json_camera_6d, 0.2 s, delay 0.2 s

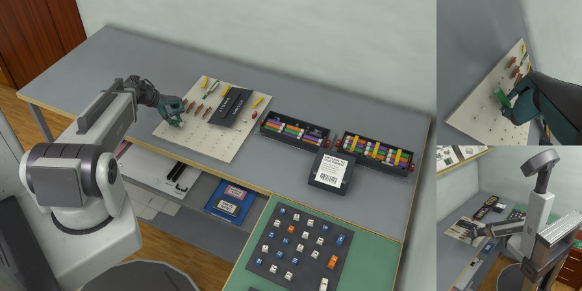R -151 -86 1444, 41 82 41, 51 -57 64, 0, tips 15 37 122, 16 64 123, 7 32 76, -8 29 69, -16 30 59. Base. Camera 1030, -2 -68 -73
{"arm": {"position": [-0.151, -0.086, 1.444], "rotation": [-0.759, 0.054, 0.649, 0.509, -0.572, 0.643], "gripper": 0.000, "thumb": [0.015, 0.037, 0.122], "index": [0.016, 0.064, 0.123], "middle": [0.007, 0.032, 0.076], "ring": [-0.008, 0.029, 0.069], "little": [-0.016, 0.030, 0.059]}, "base": [0.000, 0.000, 0.000]}

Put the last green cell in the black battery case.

{"arm": {"position": [-0.107, -0.129, 1.419], "rotation": [-0.761, 0.062, 0.645, 0.509, -0.558, 0.655], "gripper": 0.000, "thumb": [0.017, 0.050, 0.117], "index": [0.018, 0.051, 0.119], "middle": [0.007, 0.032, 0.071], "ring": [-0.008, 0.028, 0.064], "little": [-0.016, 0.031, 0.057]}, "base": [0.000, 0.000, 0.000]}
